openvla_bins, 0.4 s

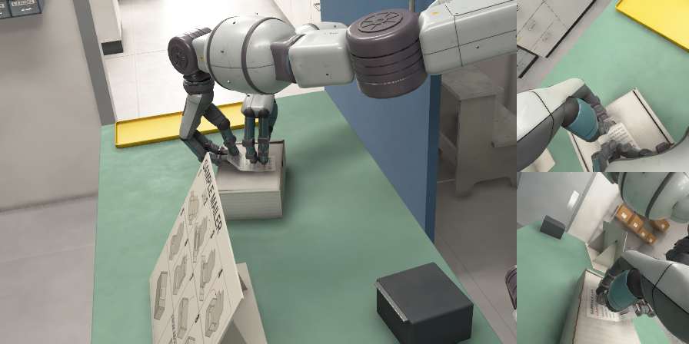R 6 -37 1505, 0 99 15, -26 15 -96, 0, tips 21 50 153, 30 65 155, 6 63 154. L -67 -44 1510, 66 67 34, 75 -55 -38, 0, tips 22 -48 152, 30 -66 154, 6 -63 154. Base. Camera 1675, -9 -86 -50

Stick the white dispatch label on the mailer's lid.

128 128 129 128 128 128 0 128 128 128 128 128 128 128 128 128 128 128 128 128 128 128 0 128 128 128 128 128 128 128 128 128 128 128 128
